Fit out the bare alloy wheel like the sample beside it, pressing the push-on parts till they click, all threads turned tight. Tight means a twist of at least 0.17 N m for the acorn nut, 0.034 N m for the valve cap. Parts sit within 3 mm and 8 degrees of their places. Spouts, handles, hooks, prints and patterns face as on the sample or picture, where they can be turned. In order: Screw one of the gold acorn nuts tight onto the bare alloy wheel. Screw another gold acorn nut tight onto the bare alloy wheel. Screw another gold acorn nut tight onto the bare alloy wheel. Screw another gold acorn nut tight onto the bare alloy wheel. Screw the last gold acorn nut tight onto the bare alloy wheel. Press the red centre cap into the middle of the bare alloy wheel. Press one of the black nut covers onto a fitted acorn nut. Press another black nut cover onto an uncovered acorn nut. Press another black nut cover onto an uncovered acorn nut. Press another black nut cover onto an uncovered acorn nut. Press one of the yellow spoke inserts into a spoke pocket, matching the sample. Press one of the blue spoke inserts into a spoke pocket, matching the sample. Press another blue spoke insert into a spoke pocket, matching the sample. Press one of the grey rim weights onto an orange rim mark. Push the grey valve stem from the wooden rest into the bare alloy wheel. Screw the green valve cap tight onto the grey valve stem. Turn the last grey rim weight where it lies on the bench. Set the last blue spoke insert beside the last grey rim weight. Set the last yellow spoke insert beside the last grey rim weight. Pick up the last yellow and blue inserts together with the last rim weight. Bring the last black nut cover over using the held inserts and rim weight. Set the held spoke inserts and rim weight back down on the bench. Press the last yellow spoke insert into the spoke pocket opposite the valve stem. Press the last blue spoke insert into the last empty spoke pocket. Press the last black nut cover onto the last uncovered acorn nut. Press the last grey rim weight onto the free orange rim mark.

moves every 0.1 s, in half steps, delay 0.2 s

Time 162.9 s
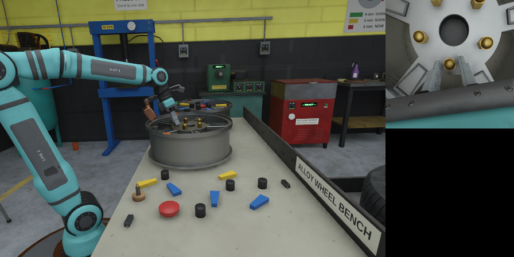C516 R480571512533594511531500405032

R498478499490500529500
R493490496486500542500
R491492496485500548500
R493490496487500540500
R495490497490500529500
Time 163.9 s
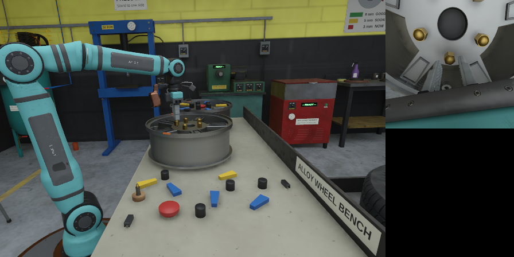C516 R480565511500600500531500405032

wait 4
R498512499
R498526499
R498532499500502500500
R498528499
R498518499
R498512499
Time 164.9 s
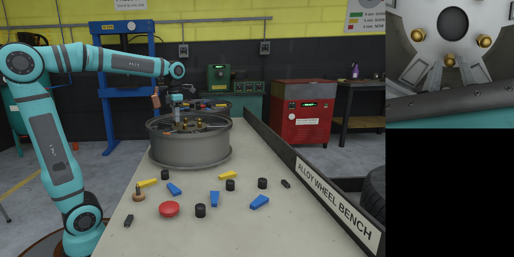C516 R480568511500600500531500405032

hold
R498504499
hold
R498500499500500500468
hold
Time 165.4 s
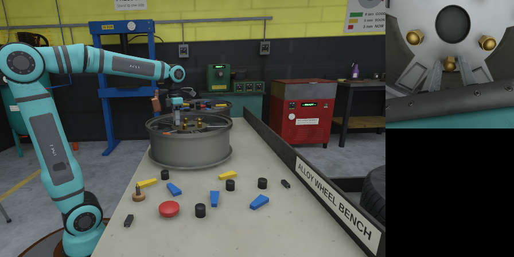C516 R480571511500600500530500405032

hold
hold
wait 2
R498498499500514500500
R498500499500534500500
R498500499500570500500
